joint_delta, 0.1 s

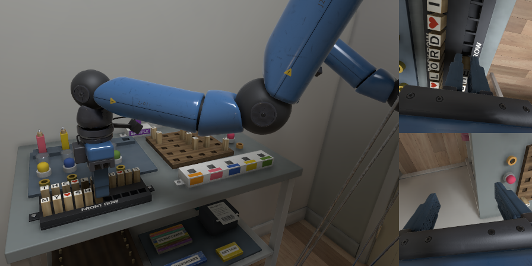R joints -19 5 117 0 -111 19, 455 -85 1028, 17 6 -98, -1 100 6, 94. L joints 51 13 83 0 -96 39, 357 553 901, 0 0 -100, -100 1 0, 14. Torso joints 808. Base. Camera -182 630 1255, 79 -47 -38, -49 -87 6

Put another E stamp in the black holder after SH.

L500501491500509500486 B500500500
